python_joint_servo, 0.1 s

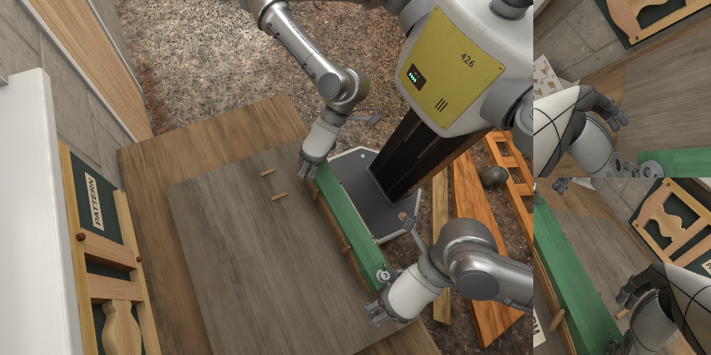R joints 90 39 -78 123 -124 74 -100, 461 42 152, 0 -1 -100, 87 49 0, 60, tips 12 9 134, 26 85 135, 6 85 135, -11 43 71. L joints 60 98 -64 131 -122 70 -96, 477 391 152, 0 0 -100, -90 -43 1, 59, tips 12 -10 134, 26 -85 135, 7 -86 135, -11 -44 71. Torso joints 687. Base. Camera 719 318 835, -16 -40 -90, -92 39 -1
right.servo_j([1.573, 0.676, -1.368, 2.146, -2.160, 1.292, -1.749])
right.gripper.move(0.060)
right.move_thumb(0.012, 0.009, 0.134)
right.move_index(0.026, 0.085, 0.135)
right.move_middle(0.006, 0.085, 0.135)
right.move_ring(-0.011, 0.043, 0.071)
left.servo_j([1.045, 1.716, -1.113, 2.280, -2.126, 1.213, -1.678])
left.gripper.move(0.059)
left.move_thumb(0.012, -0.010, 0.134)
left.move_index(0.026, -0.085, 0.135)
left.move_middle(0.007, -0.086, 0.135)
left.move_ring(-0.011, -0.044, 0.071)
torso.move(0.687)
base.move(0.000, 0.000, 0.000)

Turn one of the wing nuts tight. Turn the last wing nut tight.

right.servo_j([1.566, 0.697, -1.372, 2.105, -2.153, 1.253, -1.797])
right.gripper.move(0.053)
right.move_thumb(0.013, 0.017, 0.134)
right.move_ring(-0.011, 0.044, 0.071)
left.servo_j([1.061, 1.658, -1.104, 2.253, -2.133, 1.255, -1.672])
left.gripper.move(0.053)
left.move_thumb(0.013, -0.017, 0.134)
left.move_index(0.026, -0.086, 0.135)
base.move(0.000, 0.000, 0.001)
